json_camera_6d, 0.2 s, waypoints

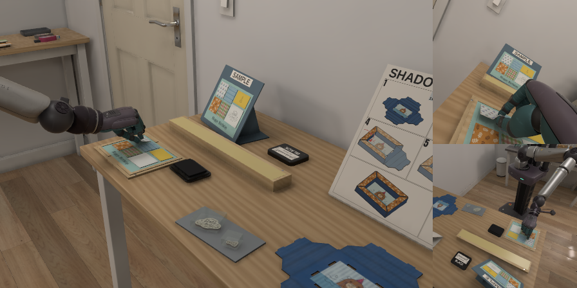R -207 -18 1225, 40 61 69, 75 -65 14, 0, tips 16 40 124, 17 52 126, 6 45 63, -10 43 56, -22 42 51. Base. Camera 533, -2 -90 -43
{"arm": {"position": [-0.207, -0.018, 1.225], "rotation": [-0.537, -0.458, 0.708, 0.746, -0.651, 0.144], "gripper": 0.000, "thumb": [0.016, 0.040, 0.124], "index": [0.017, 0.052, 0.126], "middle": [0.006, 0.045, 0.063], "ring": [-0.010, 0.043, 0.056], "little": [-0.022, 0.042, 0.051]}, "base": [0.000, 0.000, 0.000]}

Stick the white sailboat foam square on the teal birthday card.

{"arm": {"position": [-0.206, -0.013, 1.227], "rotation": [-0.527, -0.458, 0.716, 0.807, -0.535, 0.252], "gripper": 0.000, "thumb": [0.019, 0.048, 0.122], "index": [0.019, 0.042, 0.122], "middle": [0.006, 0.045, 0.063], "ring": [-0.009, 0.041, 0.056], "little": [-0.021, 0.041, 0.052]}, "base": [0.000, 0.000, 0.000]}
